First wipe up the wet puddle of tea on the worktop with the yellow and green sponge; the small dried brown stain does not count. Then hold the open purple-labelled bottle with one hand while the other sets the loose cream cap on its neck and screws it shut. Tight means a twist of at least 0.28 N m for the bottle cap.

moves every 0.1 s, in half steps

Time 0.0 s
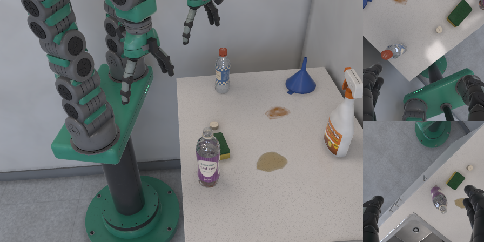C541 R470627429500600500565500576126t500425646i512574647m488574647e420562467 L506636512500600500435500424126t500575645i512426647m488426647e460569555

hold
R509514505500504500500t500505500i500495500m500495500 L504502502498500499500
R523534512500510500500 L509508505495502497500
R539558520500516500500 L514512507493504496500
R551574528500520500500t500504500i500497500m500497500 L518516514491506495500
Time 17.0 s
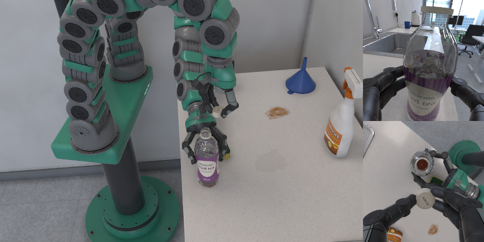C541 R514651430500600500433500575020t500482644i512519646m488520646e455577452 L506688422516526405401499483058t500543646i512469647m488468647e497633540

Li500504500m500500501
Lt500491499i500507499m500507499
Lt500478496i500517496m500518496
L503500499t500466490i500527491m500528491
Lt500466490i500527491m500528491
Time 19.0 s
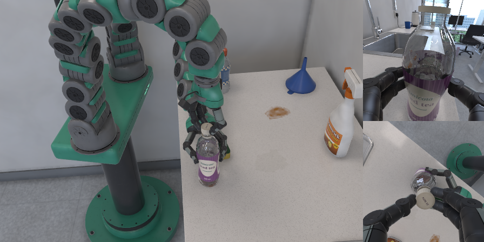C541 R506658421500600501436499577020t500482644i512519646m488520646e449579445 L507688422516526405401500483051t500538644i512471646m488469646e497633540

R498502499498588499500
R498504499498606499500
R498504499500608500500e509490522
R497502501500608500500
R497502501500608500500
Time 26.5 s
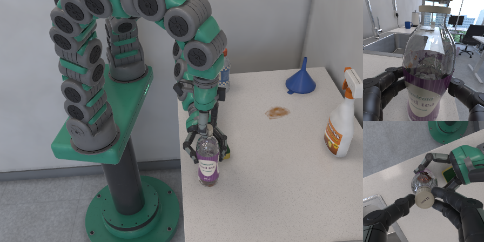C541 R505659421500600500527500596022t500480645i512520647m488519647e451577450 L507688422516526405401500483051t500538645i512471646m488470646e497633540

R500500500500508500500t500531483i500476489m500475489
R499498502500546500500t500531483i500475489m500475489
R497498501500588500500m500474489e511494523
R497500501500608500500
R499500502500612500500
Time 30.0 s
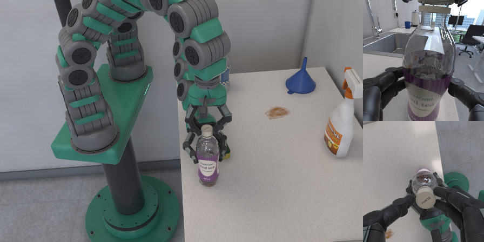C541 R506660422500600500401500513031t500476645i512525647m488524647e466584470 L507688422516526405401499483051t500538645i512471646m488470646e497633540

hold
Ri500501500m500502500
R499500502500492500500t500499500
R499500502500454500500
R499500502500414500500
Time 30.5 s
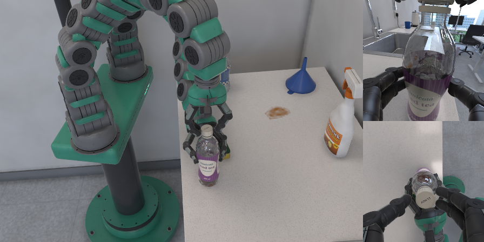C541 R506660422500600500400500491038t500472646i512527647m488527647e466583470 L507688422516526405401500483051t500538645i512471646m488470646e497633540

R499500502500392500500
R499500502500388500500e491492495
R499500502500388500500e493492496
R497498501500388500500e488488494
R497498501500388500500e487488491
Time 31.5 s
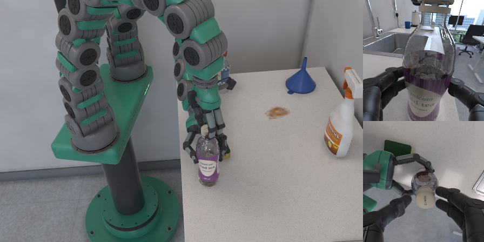C541 R505660422500600500556500417038t500472646i512527647m488527647e459578464 L507688422516526405401500483051t500538645i512471646m488470646e497633540

R499500497500388500500
R499500497500388500500
R501500498500388500500
R501500498500388500500
R501500498500388500500
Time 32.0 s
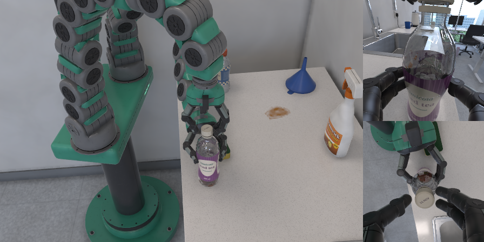C541 R505660422500600500600500507038t500472646i512527647m488527647e455576458 L507688422516526405401500483051t500538645i512471646m488470646e497633540

R501500498500388500500e490500484
R503500499500388500500
R503500499500388500500
R503502499500388500500
R503502499500396500500
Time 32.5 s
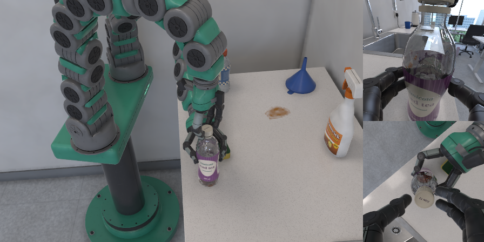C541 R505660421500600500545500589038t500472646i512527647m488527647e452576452 L507688422516526405401500483051t500538645i512471646m488470646e497633540

R502500501500436500500
R500500500500478500500
hold
R500500500500500500500
Rt500503500i500497500m500497500
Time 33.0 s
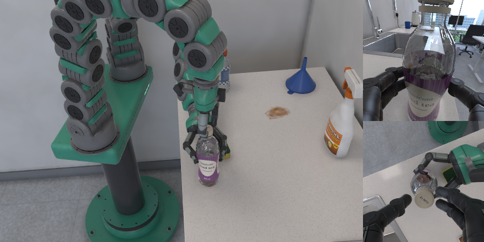C541 R505660421500600500527500596038t500472646i512527647m488527647e451577450 L507688422516526405401500483051t500538645i512471646m488470646e497633540

Rt500508500i500491500m500491500
Rt500504500i500498500m500497500
Rt500509497i500493498m500493498
Rt500521492i500484495m500484495
Rt500531485i500475490m500475490
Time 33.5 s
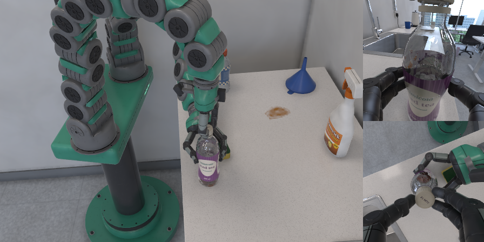C541 R505660421500600500527500596022t500481644i512521646m488519646e451577450 L507688422516526405401500483051t500538645i512471646m488470646e497633540

R500500500500508500500t500526488i500477492m500480493
R500500500500544500500t500526487i500477491m500480492
R498500499500586500500t500526487i500477491m500479492
R497500501500606500500t500527486
R497500501500610500500i500476490m500478491
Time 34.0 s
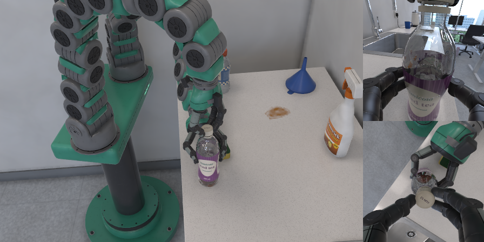C541 R505660421500600500578500562021t500481644i512520646m488518646e452576453 L507688422516526405401499483051t500538645i512471646m488470646e497633540

R497500501499612502500t500529484i500475489m500477490
R499500502500612500500i500474489
R499500502500610500500e517502529
R499500502500610500500
R499500502500610500500
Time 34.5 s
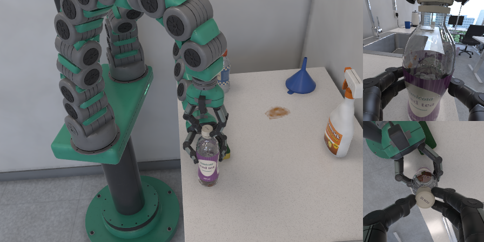C541 R505660422500600500594500465020t500482644i512520646m488518646e456576460 L507688422516526405401499483051t500538645i512471646m488470646e497633540

R500500504500610500500
R501500503500610500500
R501500503500608500500
R501500503502602501500
R502500501502594501500
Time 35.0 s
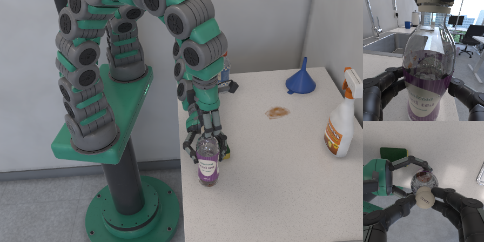C541 R505660422500600500523500403020t500482644i512520646m488519646e460578465 L507688422516526405401499483051t500538645i512471646m488470646e497633540

R502500501500584500500
R502500501500578500500
R502500501500572500500
R502500501500562500500
R500500500502538501500
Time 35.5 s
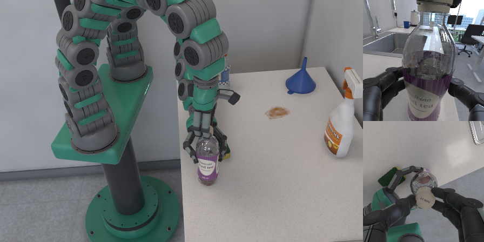C541 R505661423500600499462499408020t500482644i512520646m488519646e462580468 L506688422515526405401499485050t500538645i512472646m488470646e497634541

R500500500
hold
R499500502500504500500
Rt500522490i500481493m500482493 Lt500475495i500522493m500523493
Rt500508497i500493498m500493498 Lt500491499i500508498m500508498
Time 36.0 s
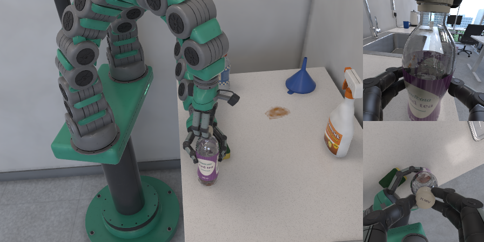C541 R505661423500600500460500408020t500482644i512520646m488519646e463580468 L506688422514526405401500485051t500538645i512471646m488470646e498634541

Rt500499500i500501500m500501500 Lt500501500i500499500m500499500
Rt500499500m500501500 Lt500501500i500499500m500499500
Rt500499500i500502500m500501500 Lt500501500i500498500m500499500
Rt500499500i500502500m500502500 Lt500501500i500498500m500498500
Rt500495500i500506500m500506500 Lt500505500i500493500m500493500
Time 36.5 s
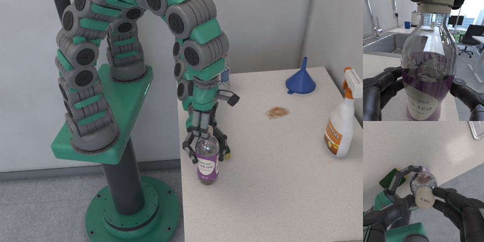C541 R505661423500600500459500409027t500479644i512522646m488522646e463580468 L507688422516526405401500483057t500542645i512468647m488467646e497633540

Rt500486500i500513500m500513500 Lt500511500i500483499m500484499
Rt500486501 Lt500516500i500480500m500482500
Rt500491501i500508500 Lt500512501i500484500m500485500
Ri500502500m500503500 Lt500505500m500492500
Lt500499500
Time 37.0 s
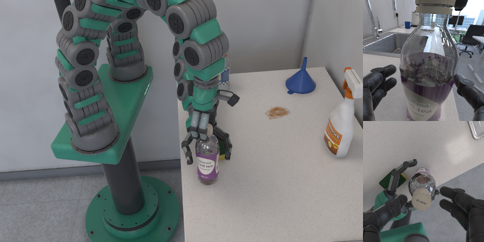C541 R505661423500600500458500409052t500465645i512534646m488534646e463580468 L507688422516526405401500483092t500556645i512448647m488448646e497633540

Lm500499500
Lt500498500
R500496500 L500500504
R500480500 L495494527
R500460500 L491488554
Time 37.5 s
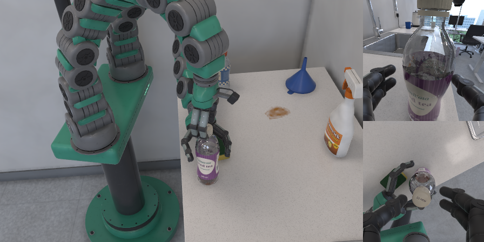C541 R505658423499600500458500409052t500465645i512534646m488534646e462580468 L506687426517526405402500483090t500554645i512447647m488447646e497632542

R501438498 L486484580
R501426498 L484482593
R500436500 L484484584500502500500
R501452498 L488486563
R498474499 L491492536
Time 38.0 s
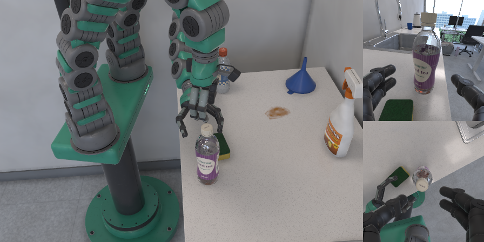C541 R505642423500600500458500409052t500465645i512534646m488534646e459574465 L503683446517525405402500482090t500554645i512447647m488447646e497626561

R501490498
hold
hold
hold
hold
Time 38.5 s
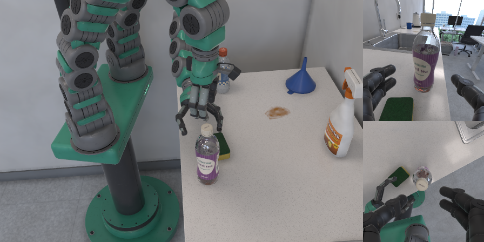C541 R505642423500600500458500409052t500465645i512534646m488534646e459574465 L502683447516526405401500483090t500554645i512447647m488447646e497626563

hold
L498500499
hold
hold
hold
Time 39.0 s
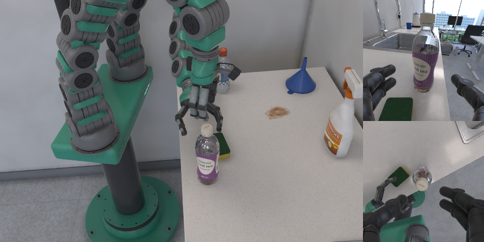C541 R505642423500600500458500409052t500465645i512534646m488534646e459574465 L502683447516526405401500483090t500554645i512447647m488447646e497626563

hold
hold
hold
hold
hold
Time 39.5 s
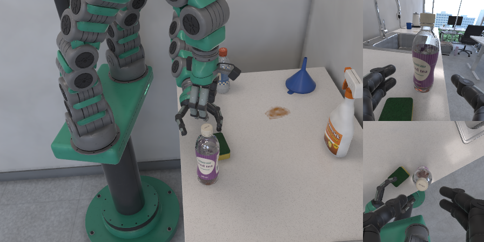C541 R505642423500600500458500409052t500465645i512534646m488534646e459574465 L502683447516526405401500483090t500554645i512447647m488447646e497626563

hold
hold
hold
hold
hold
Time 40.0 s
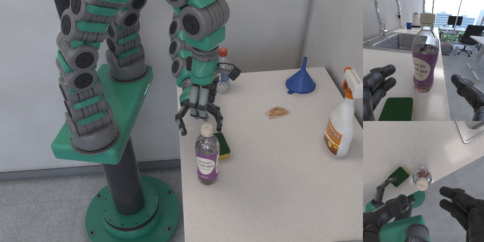C541 R505642423500600500458500409052t500465645i512534646m488534646e459574465 L502683447516526405401500483090t500554645i512447647m488447646e497626563

hold
hold
hold
hold
hold
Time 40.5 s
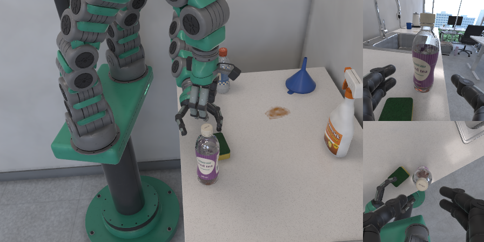C541 R505642423500600500458500409052t500465645i512534646m488534646e459574465 L502683447516526405401500483090t500554645i512447647m488447646e497626563

done
